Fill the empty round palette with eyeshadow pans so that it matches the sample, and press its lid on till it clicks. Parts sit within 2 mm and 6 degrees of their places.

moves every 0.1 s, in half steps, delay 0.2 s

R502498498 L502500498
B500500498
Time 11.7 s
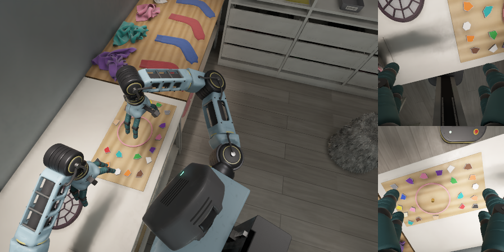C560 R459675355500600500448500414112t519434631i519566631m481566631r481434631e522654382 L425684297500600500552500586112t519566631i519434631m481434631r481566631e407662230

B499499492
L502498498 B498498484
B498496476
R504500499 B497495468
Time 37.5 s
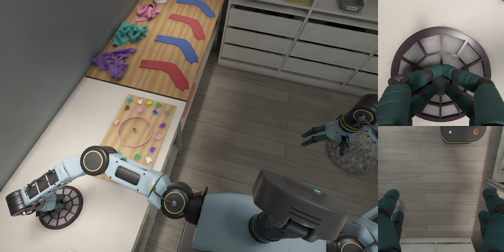C560 R626675336500600500403500526112t519434631i519566631m481566631r481434631e670654283 L366742291498598518599499513000t519506627i519497626m481486631r481514631e433664310

hold
L502500500504502501500
L502500502508504501500
L502502500
L500504498
L500508498502500500500
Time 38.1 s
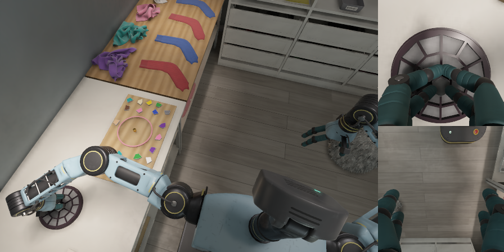C560 R626675336500600500403500526112t519434631i519566631m481566631r481434631e670654283 L366742291498598521599499512000t519506627i519497626m481486631r481514631e433665309

L502508500
L502510500
L502512500
hold
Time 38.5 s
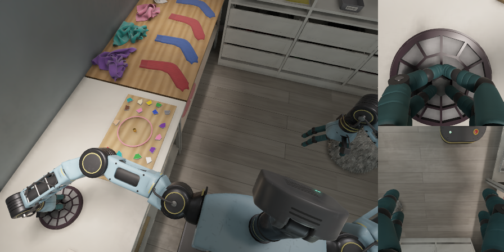C560 R627675336500600500403500526112t519434631i519566631m481566631r481434631e670654283 L366743291498598522599499512000t519506627i519497626m481486631r481514631e433665309

L500512498
hold
hold
hold
L500506498
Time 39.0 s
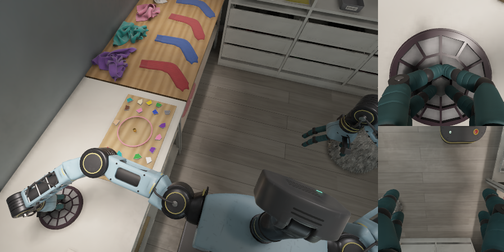C560 R627676336500600500403500526112t519434631i519566631m481566631r481434631e670654283 L366743291498598521599500511000t519506627i519497626m481486631r481514631e433665309

L500502498
L500496498
L500492498
hold
hold
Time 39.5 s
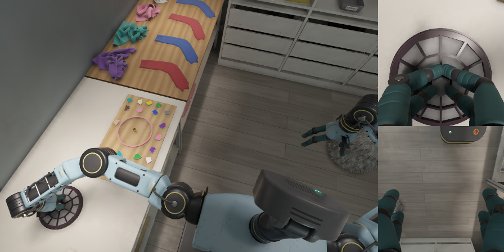C560 R626675336500600500403500526112t519434631i519566631m481566631r481434631e670654283 L366743291498598522599499512000t519506627i519497626m481486631r481514631e433665309

L504496499
hold
hold
hold
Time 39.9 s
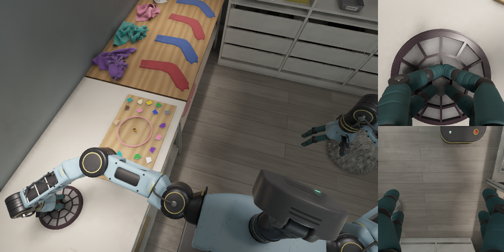C560 R626675336500600500403500526112t519434631i519566631m481566631r481434631e670654283 L366742291498598522599499512000t519506627i519497626m481486631r481514631e433665309

L501498494504500501500
L500500490508500501500
L500500490508500501500
L501502494
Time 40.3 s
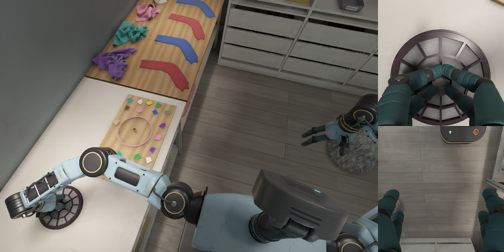C560 R626675336500600500403500526112t519434631i519566631m481566631r481434631e670654283 L366742291498597524599499512000t519506627i519497626m481486631r481514631e433665308

L502504498
L502508500
L502510498
L502512498
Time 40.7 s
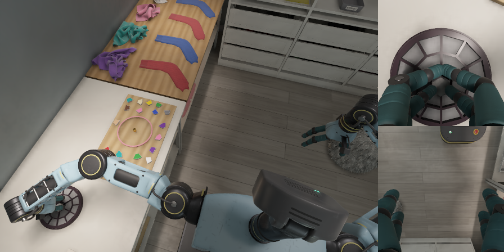C560 R626675336500600500403500526112t519434631i519566631m481566631r481434631e670654283 L366742290498597526599499511000t519506627i519497626m481486631r481514631e432665308

hold
hold
hold
L500506498
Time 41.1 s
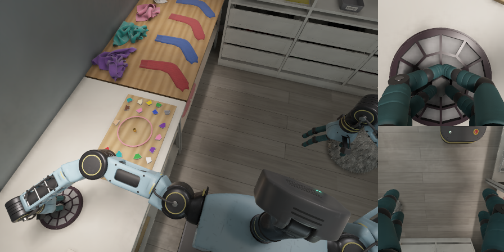C560 R627676336500600500403500526112t519434631i519566631m481566631r481434631e670654283 L366743290498597525599500511000t519506627i519497626m481486631r481514631e432665307

L500500498
L500496498
L500492498
L502490498
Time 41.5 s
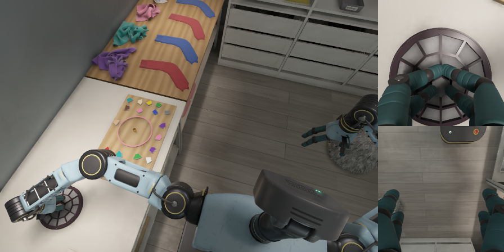C560 R626675336500600500403500526112t519434631i519566631m481566631r481434631e670654283 L366743290498597526599499511000t519506627i519497626m481486631r481514631e432665308

hold
hold
hold
hold
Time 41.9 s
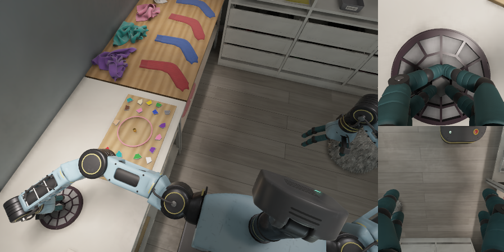C560 R626675336500600500403500526112t519434631i519566631m481566631r481434631e670654283 L366742290498597526599499511000t519506627i519497626m481486631r481514631e432665308

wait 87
L499498504502498500500
L499498508
L499500508
L501500504502500500500
L500500500
